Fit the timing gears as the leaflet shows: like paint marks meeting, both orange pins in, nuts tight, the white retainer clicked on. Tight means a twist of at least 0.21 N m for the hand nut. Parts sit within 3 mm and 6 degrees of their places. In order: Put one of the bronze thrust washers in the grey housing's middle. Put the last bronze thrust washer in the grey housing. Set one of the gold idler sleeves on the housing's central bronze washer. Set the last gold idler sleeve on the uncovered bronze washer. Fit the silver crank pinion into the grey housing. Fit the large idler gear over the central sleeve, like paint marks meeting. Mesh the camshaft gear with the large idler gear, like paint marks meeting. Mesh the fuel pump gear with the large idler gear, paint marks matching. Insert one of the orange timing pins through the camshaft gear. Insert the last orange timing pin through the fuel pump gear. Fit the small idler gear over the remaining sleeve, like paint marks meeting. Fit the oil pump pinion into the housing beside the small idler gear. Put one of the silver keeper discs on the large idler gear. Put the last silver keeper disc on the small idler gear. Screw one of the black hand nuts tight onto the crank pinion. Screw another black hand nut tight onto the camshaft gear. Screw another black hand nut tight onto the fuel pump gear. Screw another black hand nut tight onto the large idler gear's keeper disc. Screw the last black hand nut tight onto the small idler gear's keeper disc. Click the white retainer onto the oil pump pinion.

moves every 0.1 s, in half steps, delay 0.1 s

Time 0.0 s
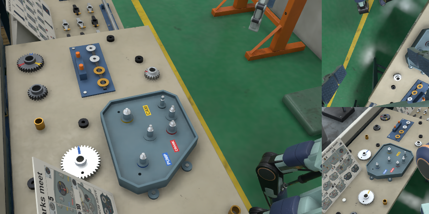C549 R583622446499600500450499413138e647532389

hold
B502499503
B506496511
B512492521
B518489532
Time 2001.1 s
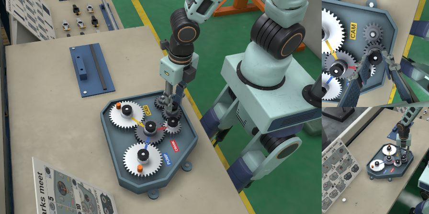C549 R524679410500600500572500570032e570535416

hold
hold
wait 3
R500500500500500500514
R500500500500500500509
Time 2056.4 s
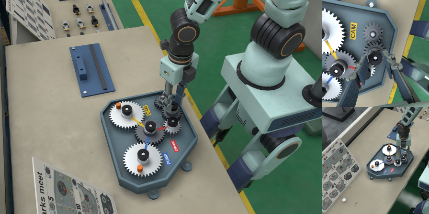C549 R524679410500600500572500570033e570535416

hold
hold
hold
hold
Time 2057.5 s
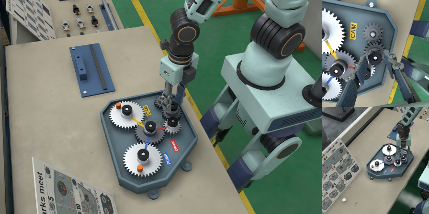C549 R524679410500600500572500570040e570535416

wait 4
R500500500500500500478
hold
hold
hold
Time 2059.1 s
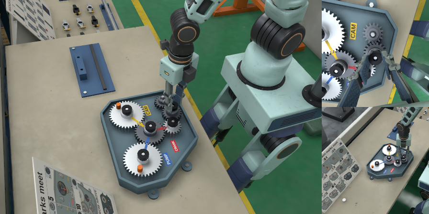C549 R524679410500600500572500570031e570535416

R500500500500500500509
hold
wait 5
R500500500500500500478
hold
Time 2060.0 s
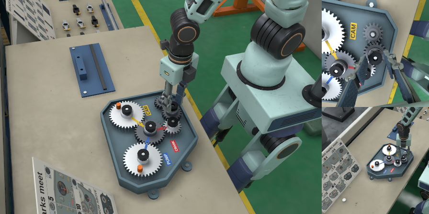C549 R524679410500600500572500570041e570535416

hold
hold
hold
hold
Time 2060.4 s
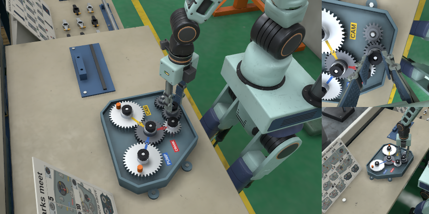C549 R524679410500600500572500570032e570535416

hold
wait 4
R500500500500500500514
R500500500500500500509
hold
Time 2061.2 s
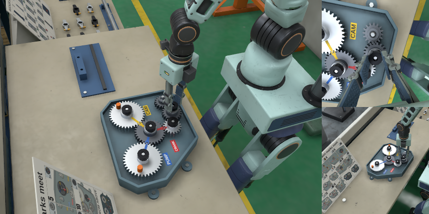C549 R524679410500600500572500570032e570535416

hold
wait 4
R500500500500500500478
hold
hold
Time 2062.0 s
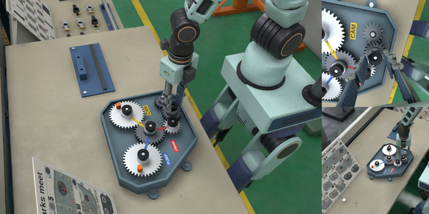C549 R524679410500600500572500570040e570535416

hold
hold
hold
hold
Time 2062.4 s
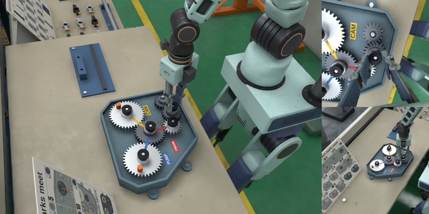C549 R524679410500600500572500570031e570535416

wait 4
R500500500500500500514
R500500500500500500509
hold
hold
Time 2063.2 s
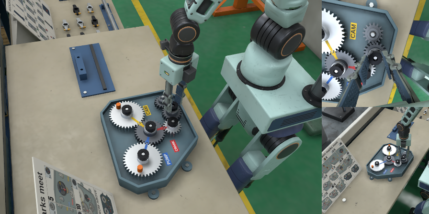C549 R524679410500600500572500570039e570535416

hold
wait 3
R500500500500500500478
hold
hold
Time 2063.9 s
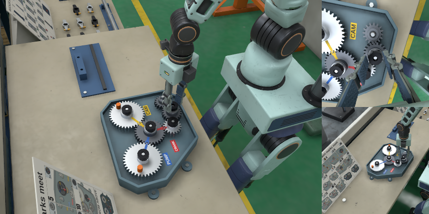C549 R524679410500600500572500570034e570535416

hold
hold
hold
hold
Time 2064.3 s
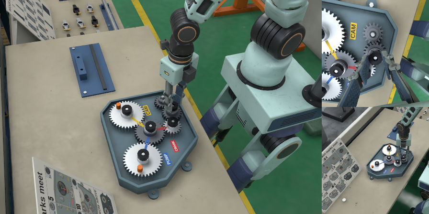C549 R524679410500600500572500570031e570535416

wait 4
R500500500500500500515
R500500500500500500509
hold
hold
hold
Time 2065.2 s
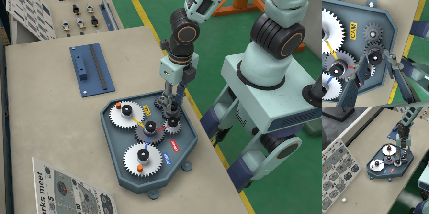C549 R524679410500600500572500570041e570535416

hold
hold
hold
R500500500500500500478
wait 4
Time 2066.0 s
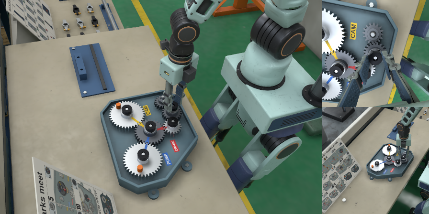C549 R524679410500600500572500570032e570535417

hold
hold
hold
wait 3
R500500500500500500515
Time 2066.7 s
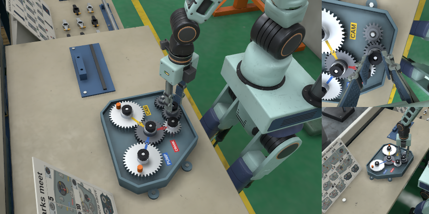C549 R524679410500600500572500570031e570535416

R500500500500500500509
hold
hold
hold
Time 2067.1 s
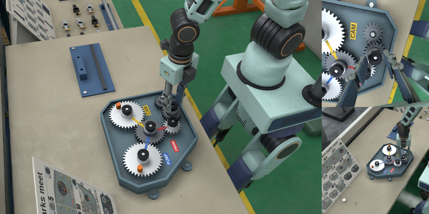C549 R524679410500600500572500570040e570535416

hold
hold
hold
R500500500500500500478
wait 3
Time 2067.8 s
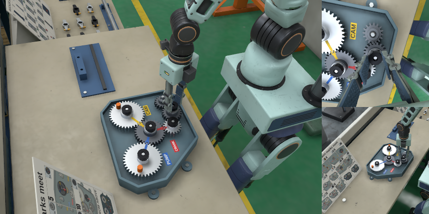C549 R524679410500600500572500570032e570535416

hold
hold
hold
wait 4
R500500500500500500515
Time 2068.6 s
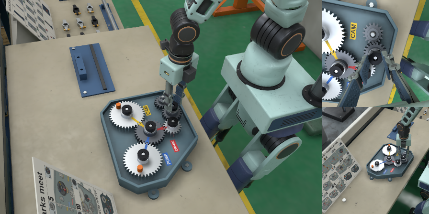C549 R524679410500600500572500570031e570535416

R500500500500500500509
hold
hold
hold
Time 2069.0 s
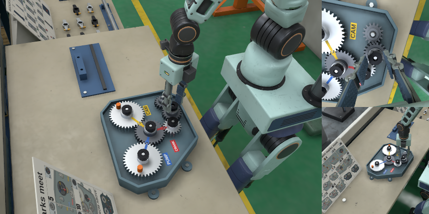C549 R524679410500600500572500570040e570535416

hold
hold
hold
R500500500500500500478
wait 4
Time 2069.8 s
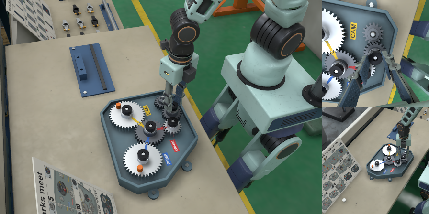C549 R524679410500600500572500570032e570535417

hold
hold
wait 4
R500500500500500500514
R500500500500500500509
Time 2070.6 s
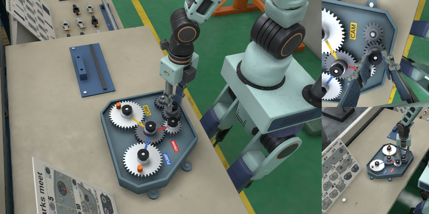C549 R524679410500600500572500570031e570535416

hold
hold
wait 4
R500500500500500500478
hold
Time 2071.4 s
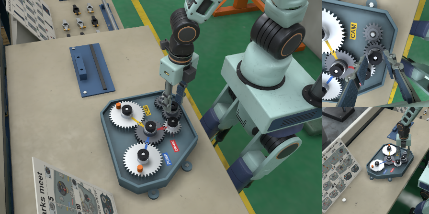C549 R524679410500600500572500570041e570535416

hold
hold
hold
hold
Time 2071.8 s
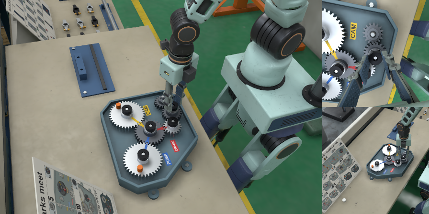C549 R524679410500600500572500570032e570535416

hold
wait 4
R500500500500500500515
R500500500500500500509
hold
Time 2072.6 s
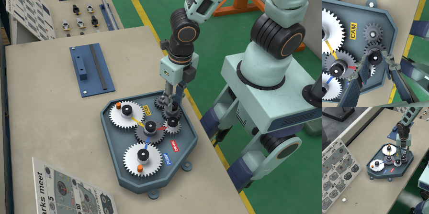C549 R524679410500600500572500570035e570535416

hold
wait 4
R500500500500500500478
hold
hold
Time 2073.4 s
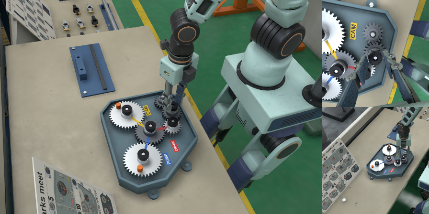C549 R524679410500600500572500570034e570535416

hold
hold
hold
hold
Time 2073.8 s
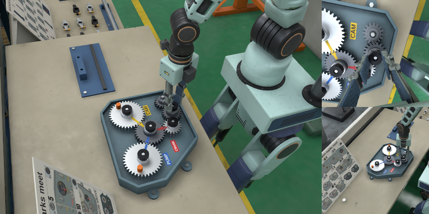C549 R524679410500600500572500570031e570535416

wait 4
R500500500500500500514
R500500500500500500509
hold
hold
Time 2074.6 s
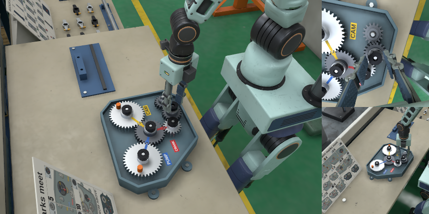C549 R524679410500600500572500570040e570535416

hold
hold
hold
hold
R500500500500500500478
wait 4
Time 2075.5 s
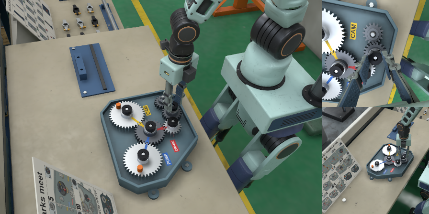C549 R524679410500600500572500570032e570535417

hold
hold
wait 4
R500500500500500500515
R500500500500500500509
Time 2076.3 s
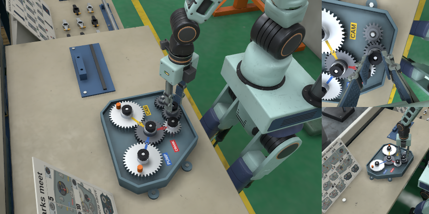C549 R524679410500600500572500570031e570535416

hold
hold
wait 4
R500500500500500500478
hold
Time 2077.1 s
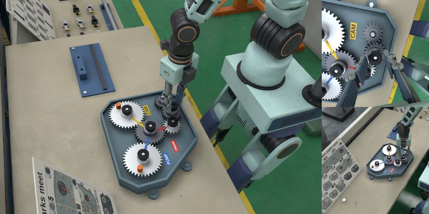C549 R524679410500600500572500570041e570535416

hold
hold
hold
hold
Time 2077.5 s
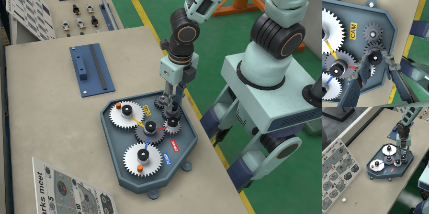C549 R524679410500600500572500570032e570535416

hold
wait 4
R500500500500500500514
R500500500500500500509
hold
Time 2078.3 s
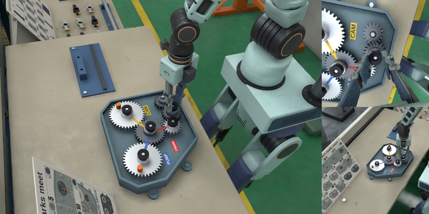C549 R524679410500600500572500570033e570535416

hold
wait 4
R500500500500500500478
hold
hold
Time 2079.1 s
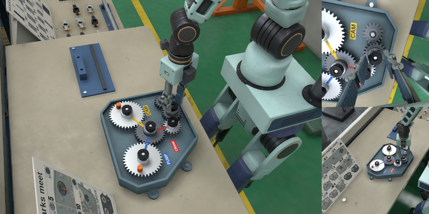C549 R524679410500600500572500570038e570535416

hold
hold
hold
hold
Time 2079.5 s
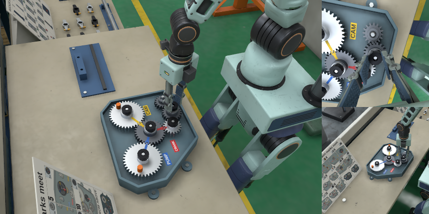C549 R524679410500600500572500570031e570535416

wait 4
R500500500500500500515
R500500500500500500509
hold
hold
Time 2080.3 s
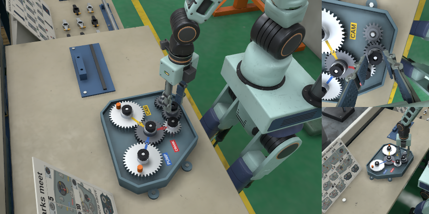C549 R524679410500600500572500570042e570535416

hold
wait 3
R500500500500500500478
hold
hold
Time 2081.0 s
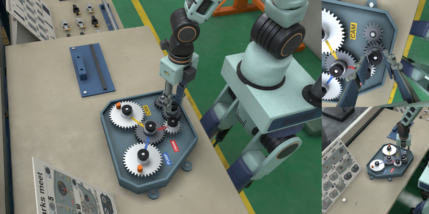C549 R524679410500600500572500570034e570535416

hold
hold
hold
hold
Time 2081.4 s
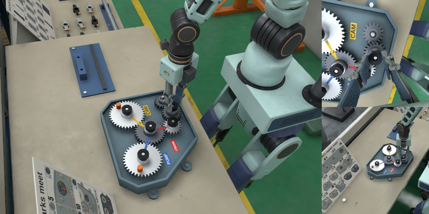C549 R524679410500600500572500570031e570535416

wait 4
R500500500500500500514
R500500500500500500509
hold
hold
hold
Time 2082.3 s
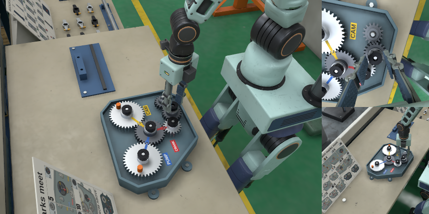C549 R524679410500600500572500570041e570535416

hold
hold
hold
R500500500500500500478
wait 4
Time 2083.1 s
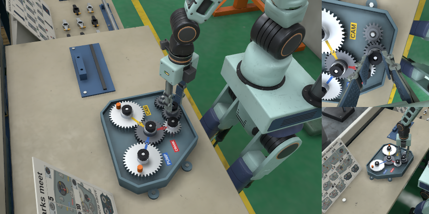C549 R524679410500600500572500570032e570535416

hold
hold
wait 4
R500500500500500500514
R500500500500500500509
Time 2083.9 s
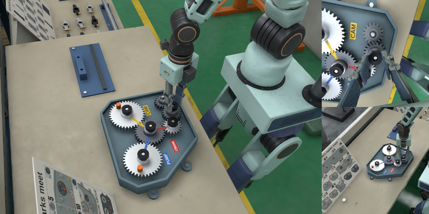C549 R524679410500600500572500570031e570535416

hold
hold
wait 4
R500500500500500500478
hold
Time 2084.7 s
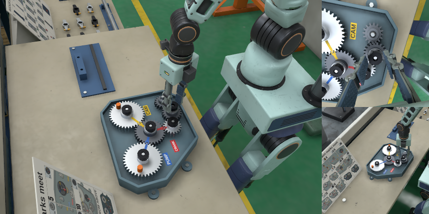C549 R524679410500600500572500570041e570535416

hold
hold
hold
hold
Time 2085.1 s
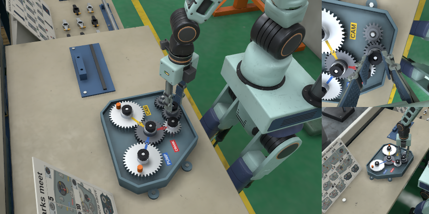C549 R524679410500600500572500570032e570535416

hold
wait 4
R500500500500500500514
R500500500500500500509
hold
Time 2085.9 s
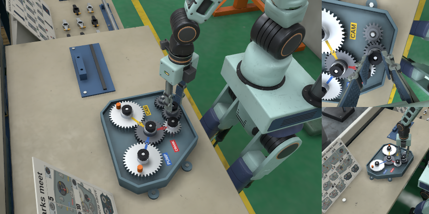C549 R524679410500600500572500570035e570535416

hold
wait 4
R500500500500500500478
hold
hold
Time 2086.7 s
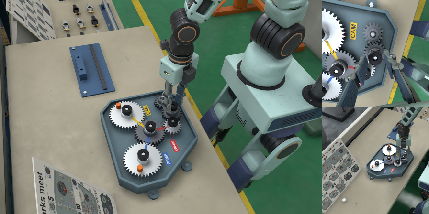C549 R524679410500600500572500570039e570535416

hold
hold
hold
hold
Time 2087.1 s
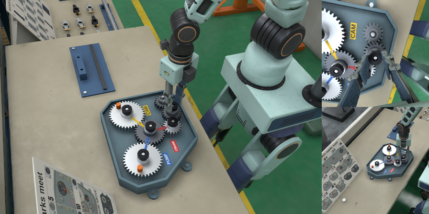C549 R524679410500600500572500570031e570535416

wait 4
R500500500500500500514
R500500500500500500509
hold
hold
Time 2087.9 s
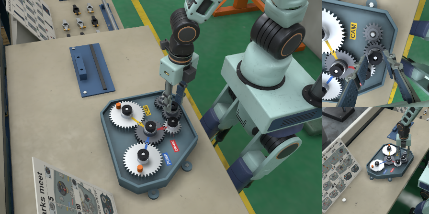C549 R524679410500600500572500570042e570535416

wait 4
R500500500500500500478
hold
hold
hold
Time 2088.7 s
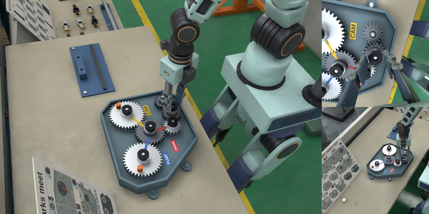C549 R524679410500600500572500570035e570535416

hold
hold
hold
hold
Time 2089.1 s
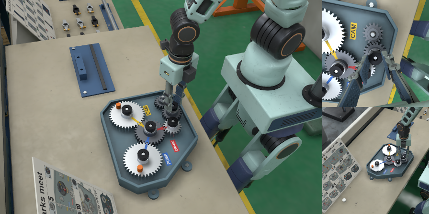C549 R524679410500600500572500570031e570535416

hold
hold
hold
R500500500500500500514
R500500500500500500509
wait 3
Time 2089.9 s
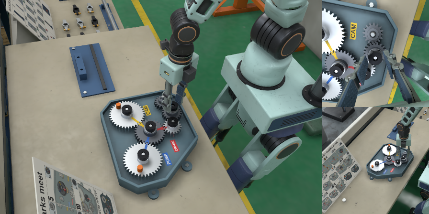C549 R524679410500600500572500570041e570535416

hold
hold
hold
R500500500500500500478
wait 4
